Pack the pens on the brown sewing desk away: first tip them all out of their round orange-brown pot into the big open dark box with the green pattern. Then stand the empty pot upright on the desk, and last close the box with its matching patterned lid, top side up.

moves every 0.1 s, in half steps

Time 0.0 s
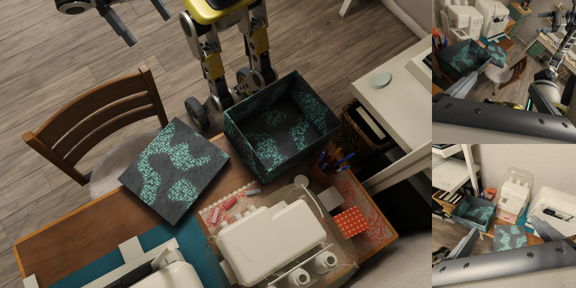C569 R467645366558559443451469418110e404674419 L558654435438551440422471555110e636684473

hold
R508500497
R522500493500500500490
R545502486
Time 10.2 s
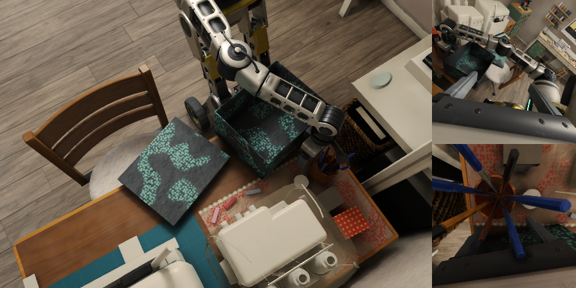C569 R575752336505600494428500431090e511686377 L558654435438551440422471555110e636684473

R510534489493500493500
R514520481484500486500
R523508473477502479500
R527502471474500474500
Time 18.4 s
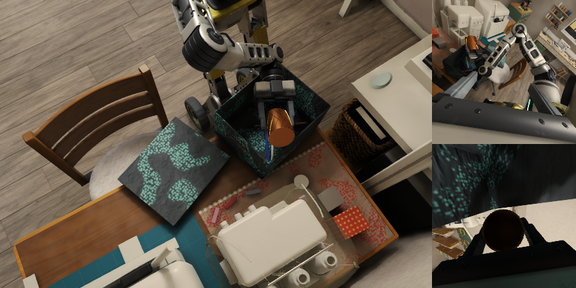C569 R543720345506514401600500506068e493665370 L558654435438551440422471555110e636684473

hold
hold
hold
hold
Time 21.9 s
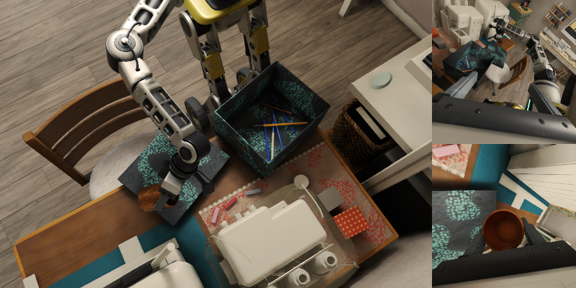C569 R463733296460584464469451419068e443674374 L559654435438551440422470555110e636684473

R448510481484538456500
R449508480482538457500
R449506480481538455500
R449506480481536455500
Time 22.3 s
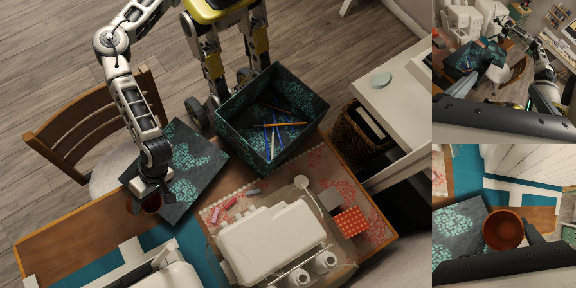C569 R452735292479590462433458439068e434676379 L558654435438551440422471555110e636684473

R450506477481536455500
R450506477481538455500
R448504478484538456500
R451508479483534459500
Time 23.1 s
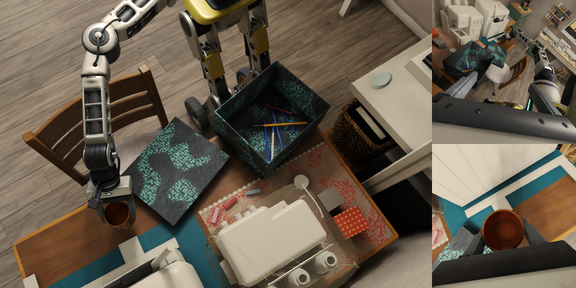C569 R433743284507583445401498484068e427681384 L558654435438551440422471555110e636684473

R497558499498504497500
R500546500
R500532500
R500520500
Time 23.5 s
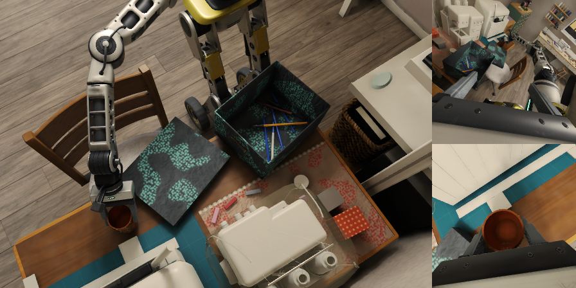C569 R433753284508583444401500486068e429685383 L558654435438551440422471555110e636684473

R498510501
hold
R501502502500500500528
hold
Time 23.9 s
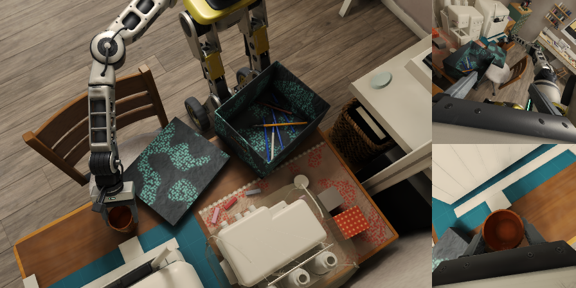C569 R432755284508582444401500486073e430686383 L558654435438551440422471555110e636684473

hold
R500500500
hold
hold
R499490503
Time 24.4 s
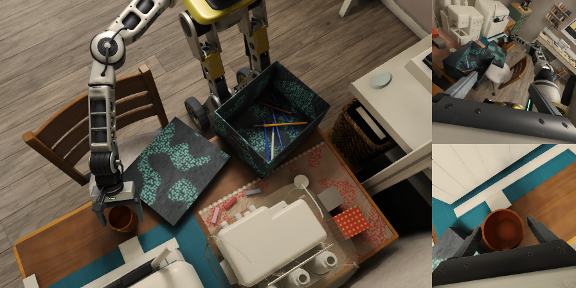C569 R432755284508583444401500486096e430686383 L558654435438551440422471555110e636684473

R499480510
R497466521502498499500
R495456529506498498497
R495456541514494496500
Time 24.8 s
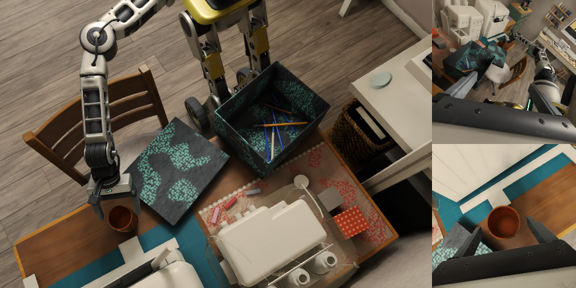C569 R432747289509584447401501485093e424682387 L558654435438551440422471555110e636684473

R498464549522490493495
R496478557532486491500
R496490561540482489497
R498494565544478487500
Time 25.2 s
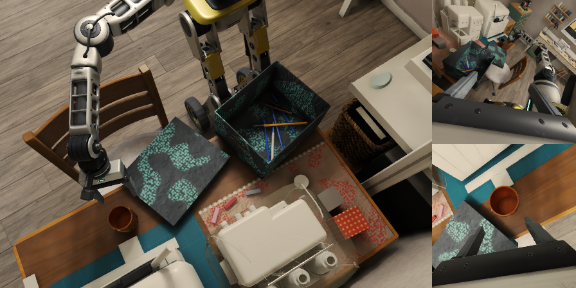C569 R431743301520593470404512476086e422680389 L558654435438551440422471555110e636684473

R498494565545478486496
R497496566545480486500
R499496567544480484497
R501500566538486478500
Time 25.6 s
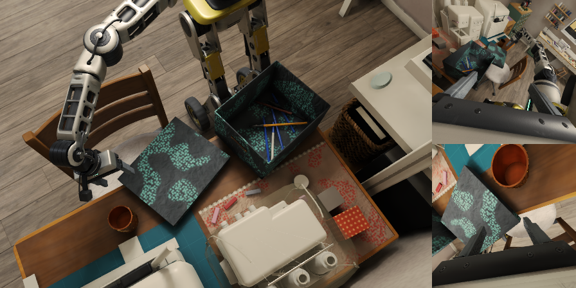C569 R430741315533594504411532469079e428681383 L558654435438551440422471555110e636684473

R506508565532492472496
R509518563526502467500
R516524559520510461496
R515526557517514456500
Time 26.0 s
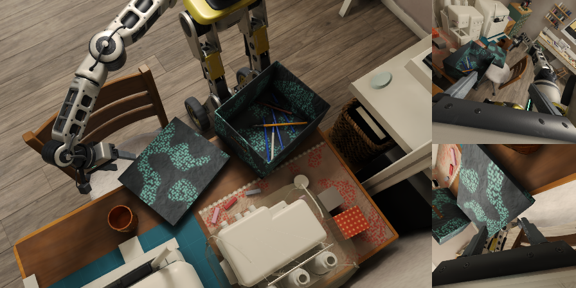C569 R433745328556581518422559479071e429686383 L558654435438551440422471555110e636684473

R515528557516516454496
R515528554516516454500
R515526554514516455500
R522524557511516453500
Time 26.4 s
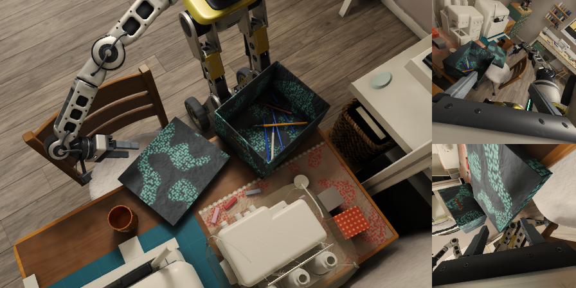C569 R436751340582555517445583495067e427694387 L558654435438551440422470555110e636684473

R526522559506514454500
R531518563503512453500e469506534
R536518565500512451500e479508527
R537520562496512453500
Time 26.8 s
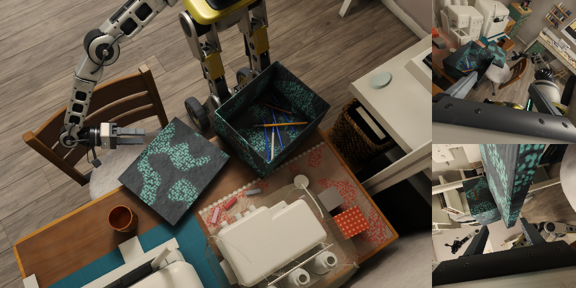C569 R443756353597523509477597500067e420697395 L558654435438551440422470555110e636684473

R536524557497510457500
R532530544497508466500
R527534528498506475500
R516530511499502487500
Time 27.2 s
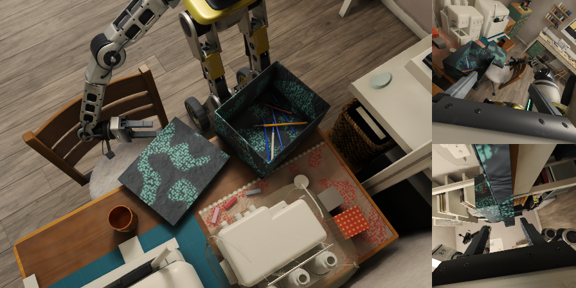C569 R449762361600500503500600498067e421706398 L558654435438551440422471555110e636684473

R510524501
R506512498
R503504501500500500500
hold
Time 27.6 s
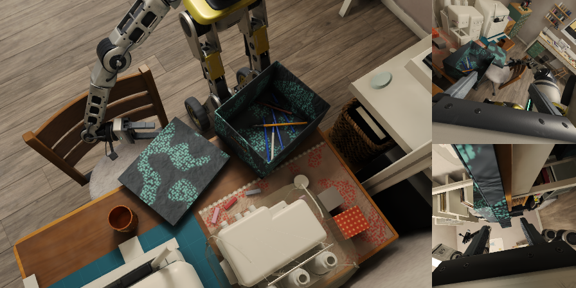C569 R450764361600500504501600498067e424711398 L558654435438551440422471555110e636684473

hold
R506500494500500500496
R512500490500500500491
R520500483
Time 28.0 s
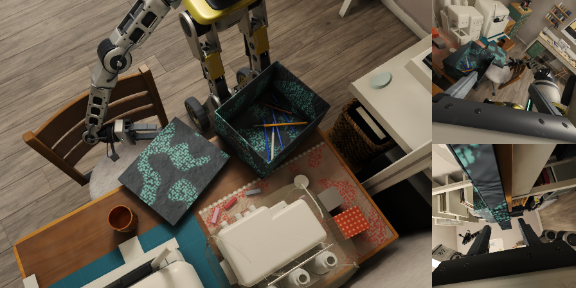C569 R452764360600499504501600498058e425711398 L558654435438551440422471555110e636684473

R525500480500500500497
R523500481
R518500487
hold
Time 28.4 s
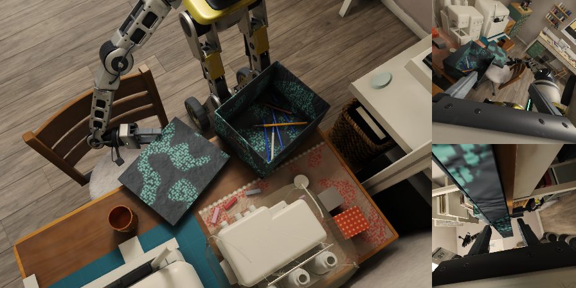C569 R456764356600499504501600498055e426711396 L558654435438551440422471555110e636684473

R503500498
hold
R500500500500500500488
hold
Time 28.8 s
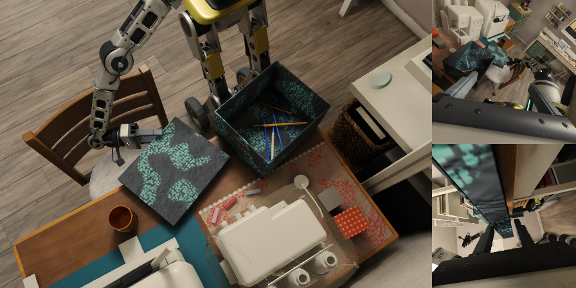C569 R456764356600499504501600498043e426711396 L558654435438551440422471555110e636684473

hold
hold
R500500500500500500460
R500500500500500500460
R500500500500500500490
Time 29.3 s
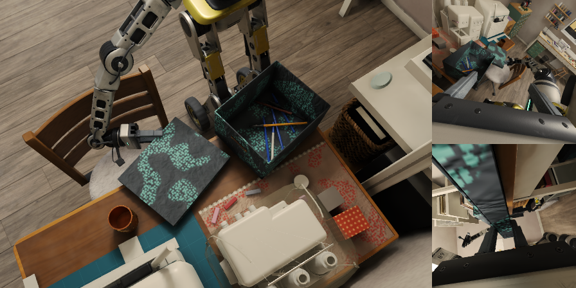C569 R456764356600499504501600498029e426711396 L558654435438551440422471555110e636684473

R500500500500500500490
R500500500500500500490
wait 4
R500496500 L500496500
R500484500e502486499 L500484500e500484500
R498466501e504470500 L500468500e500468500
R500452500e502454499 L500454500e500454500
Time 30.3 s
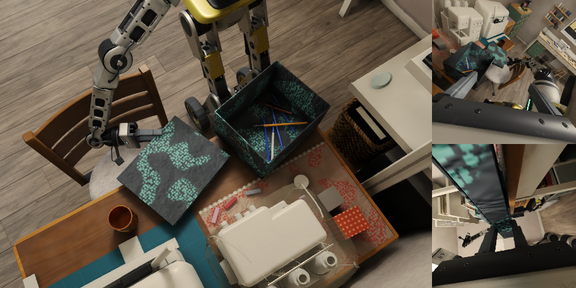C569 R456761356600500504501600499029e426708396 L558651435438551440422470555110e636680473

R501446502e492442498 L500446500e501446497
R500446500499500498500e492442498 L500446500e501446497
R500452500e496452500 L500454500e499454498
R502458499e500460500 L500460500e500460500
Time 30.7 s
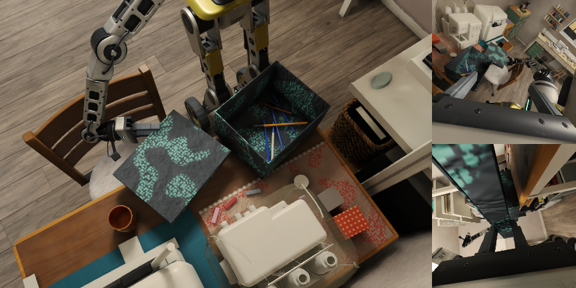C569 R456750356600499504501600499029e425696396 L558640435438551440422471555110e635669472

R500462500e503464501 L500464500e500464500
R500470500e510476501 L500470500e500470504
R500484500e513492501 L500484500e500484504
Re508500502
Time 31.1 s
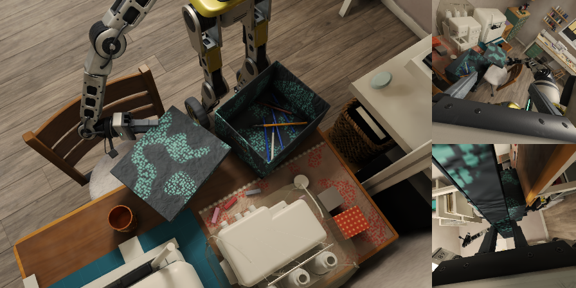C569 R456744356600499504501600498029e426691396 L558634435438551440422471555110e636663473

hold
hold
hold
R500488493
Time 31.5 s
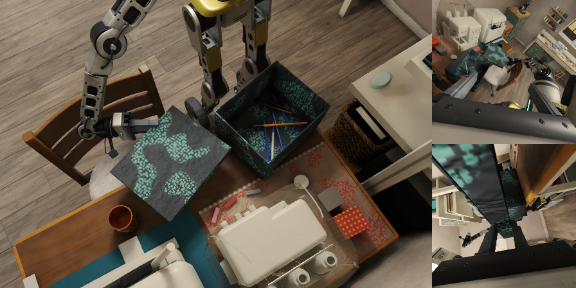C569 R456744356600499504501600499029e426691396 L558634435438551440422471555110e636663473

R499476484500502500500
R500456469502504503500
R500438460502506503500
R507426458502506503500
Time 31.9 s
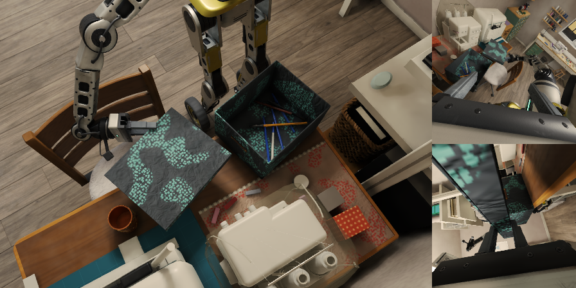C569 R456733349600501500499600500029e422682395 L558634435438551440422471555110e636663473

R518424469502506503500
R536430496502506503500
R554438522502504503500
R569450542503504501500
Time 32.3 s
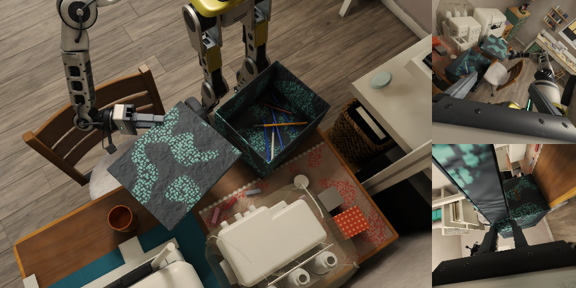C569 R466719350600504497496600503029e415664397 L558634435438551440422471555110e636663473

R579460554
R587474559500502500500
R593484557
R597492557501500502500
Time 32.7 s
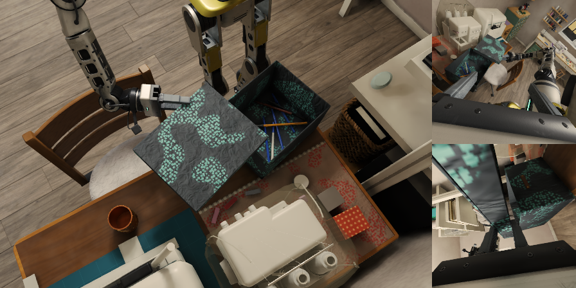C569 R485714362600505495496600504029e412652401 L558634435438551440422471555110e636663473

R599498556
R599500556500502500500
R599500556500502500500
R597498557501502502500
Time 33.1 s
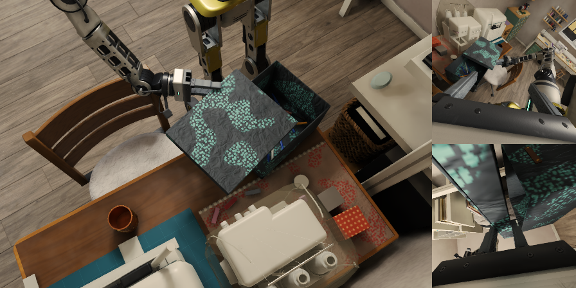C569 R506714373600506494495600505029e413653400 L558634435438551440422471555110e636663473

R597494557501504502500
R596492558501504502500
R593492557502504503500
R585492553502504503500
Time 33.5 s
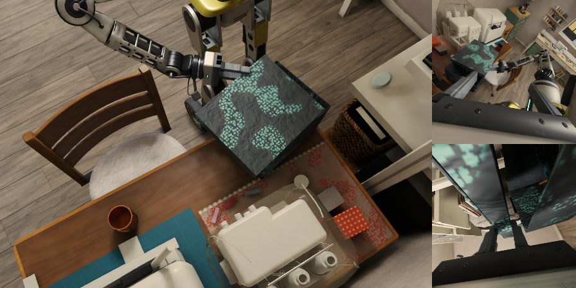C569 R526712385599508490492599507029e415661398 L558634435438551440422471555110e636663473

R574492546501504502500
R553496535501502502500
R531498523
R514498510500500500500
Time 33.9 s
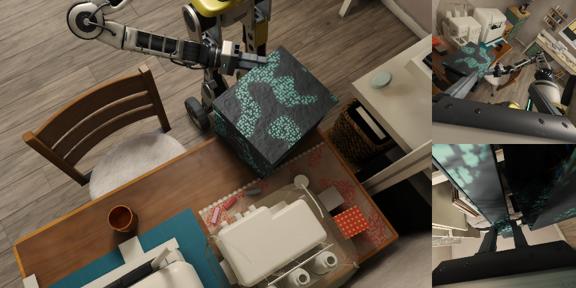C569 R536711392599510489491599509029e418671395 L558634435438551440422471555110e636663473

R505498504
hold
hold
R501506497503502498500
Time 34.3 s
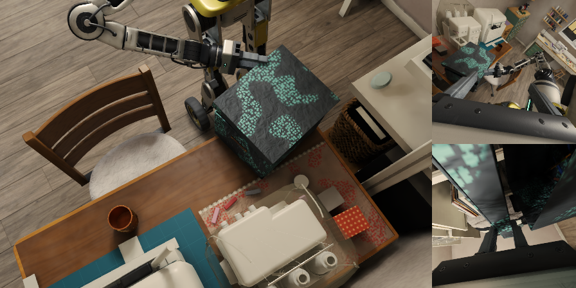C569 R536711392599509489492599509029e418671395 L558634435438551440422471555110e636663473

R501512494508502497500
R501514494509500499500
R501512497509500499500
R504510510e506506494
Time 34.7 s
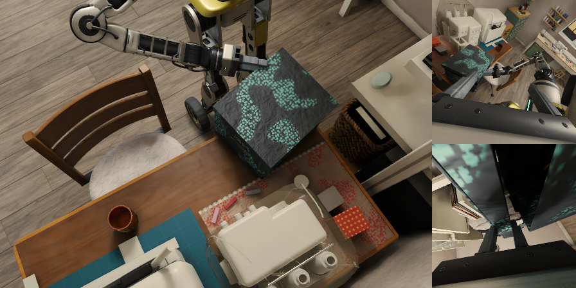C569 R536714391599509489493598516029e419673395 L558634435438551440422471555110e636663473

R507508522
R505510518497500502500
R498516511496498505500
R497518507494496506500
